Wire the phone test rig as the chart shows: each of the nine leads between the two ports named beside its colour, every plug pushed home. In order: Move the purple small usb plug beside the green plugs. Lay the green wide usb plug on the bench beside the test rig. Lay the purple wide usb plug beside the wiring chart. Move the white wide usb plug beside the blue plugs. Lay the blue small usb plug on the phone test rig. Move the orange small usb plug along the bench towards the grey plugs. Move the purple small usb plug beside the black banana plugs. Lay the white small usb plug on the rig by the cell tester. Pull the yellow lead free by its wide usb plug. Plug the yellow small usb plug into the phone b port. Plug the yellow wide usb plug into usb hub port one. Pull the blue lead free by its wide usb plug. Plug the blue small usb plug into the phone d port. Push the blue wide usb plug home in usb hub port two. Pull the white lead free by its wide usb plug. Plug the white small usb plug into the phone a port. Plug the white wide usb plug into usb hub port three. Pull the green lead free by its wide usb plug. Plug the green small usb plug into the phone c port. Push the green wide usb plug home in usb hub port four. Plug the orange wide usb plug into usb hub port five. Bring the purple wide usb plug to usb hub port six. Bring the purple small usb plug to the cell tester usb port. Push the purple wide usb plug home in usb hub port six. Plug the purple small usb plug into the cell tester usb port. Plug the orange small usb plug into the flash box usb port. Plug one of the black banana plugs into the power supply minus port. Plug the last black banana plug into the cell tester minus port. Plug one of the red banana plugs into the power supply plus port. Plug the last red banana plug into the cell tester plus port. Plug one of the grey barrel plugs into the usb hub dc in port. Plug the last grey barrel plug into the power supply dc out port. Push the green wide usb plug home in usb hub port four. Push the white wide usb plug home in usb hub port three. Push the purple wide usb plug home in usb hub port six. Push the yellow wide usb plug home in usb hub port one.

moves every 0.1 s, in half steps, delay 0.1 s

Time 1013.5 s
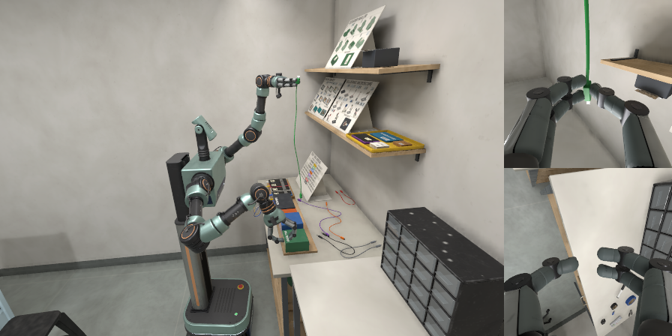C521 R522668475543590487590456494021t500480630i512519631m488518630e428654471 L550520577561503421579500561003t500510645i512490646m488490647e492592641

B498503507
B498504507
B498504508
B498504508
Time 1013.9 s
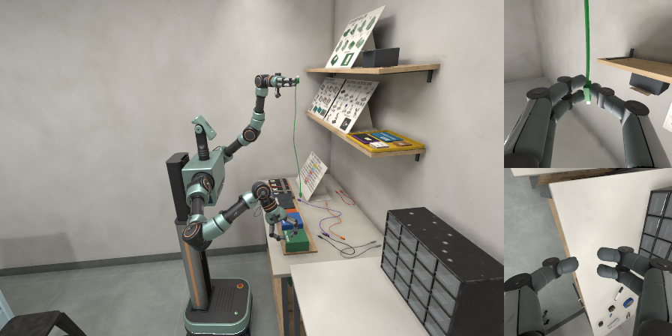C521 R524668479543590488590456496021t500480630i512519631m488518630e431654473 L550519582563503422578500563003t500510645i512490646m488490647e491592645

B498504509
B498504509
B498504509
B498504509
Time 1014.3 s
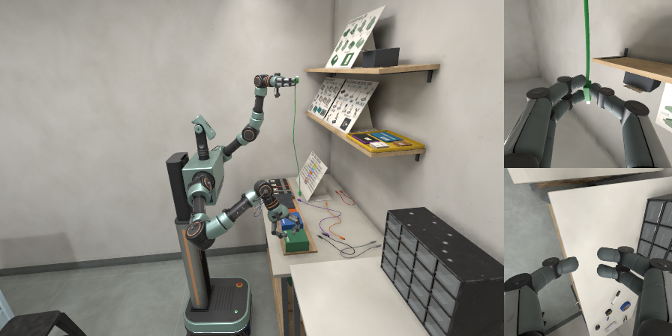C521 R527668483543590489590456498021t500480630i512519631m488518630e433654476 L550520587565503424576500565003t500510645i512490646m488490647e489592649

B498505509
B497505509
B497505509
B498504509
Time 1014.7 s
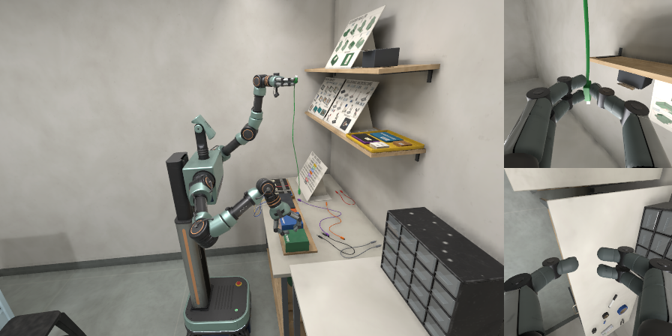C521 R529668488543590490590456500021t500480630i512519631m488518630e436654478 L550520593567503426574500567003t500510645i512490646m488490647e487592653

B498504509
B498504509
B498505509
B498505509
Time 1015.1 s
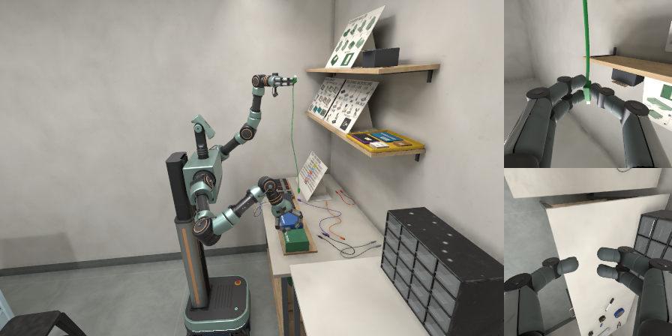C521 R532668494544590491590456503021t500480630i512519631m488518630e439654481 L550520599569503428572500569003t500510645i512490646m488490647e485592657

B497504509
B497504508
B498504508
B499504507
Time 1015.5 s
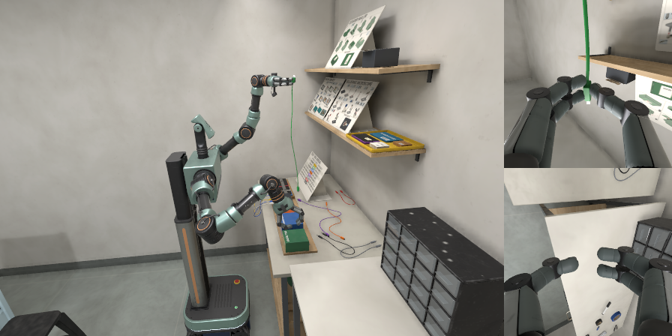C521 R534668499544590492590456505021t500480630i512519631m488518630e441654484 L549520605571503429571500571003t500510645i512490646m488490647e483592661

B498503507
B498503507
B498503507
B499503506
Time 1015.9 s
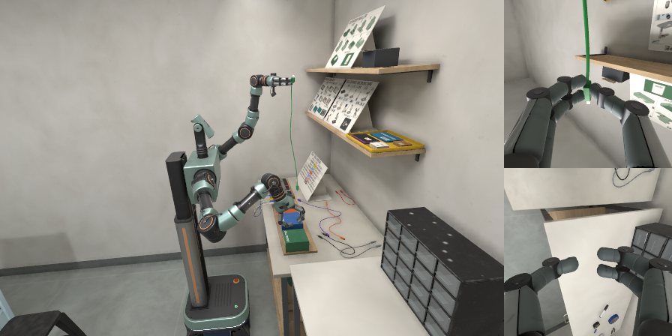C521 R536668503544590493590457507021t500480630i512519631m488518630e443654486 L549520609572503431569500572003t500510645i512490646m488490647e482592664

B499503505
B499503505
B499502505
B499502504
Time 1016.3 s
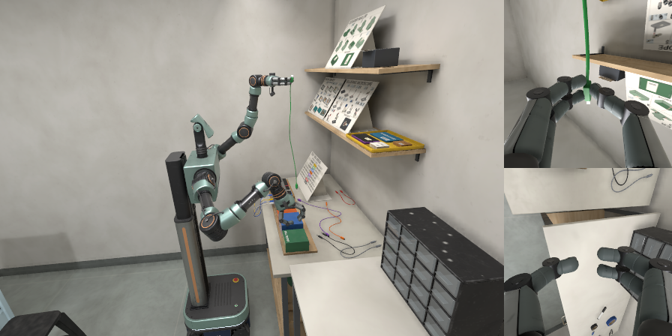C521 R537668506544590494590456508021t500480630i512519631m488518630e445654488 L548520612573503432568500573003t500510645i512490646m488490647e480592666

B499501503
B499501502
B499501502
hold
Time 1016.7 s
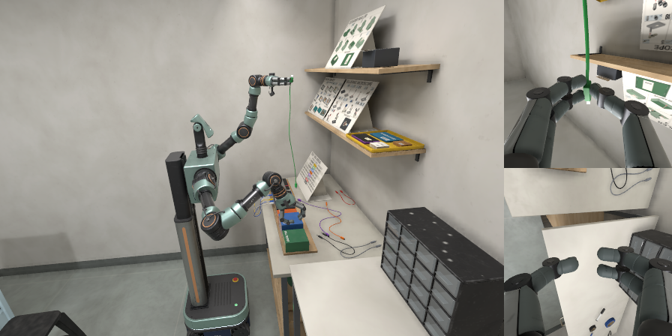C521 R537668508544590494590456509021t500480630i512519631m488518630e446654489 L548520615574503433567500574003t500510645i512490646m488490647e480592667

hold
B500501502
B498504508
B496508517
